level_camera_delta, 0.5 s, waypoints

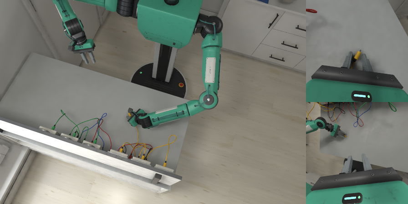R -284 1123 711, 25 90 -37, -96 26 -1, 30. L -67 1452 515, -48 77 42, 66 0 75, 30. Base. Camera 1468, 5 92 39, 100 -6 0

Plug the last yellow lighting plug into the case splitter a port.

R500500500 L500503499500500500474 B500500500
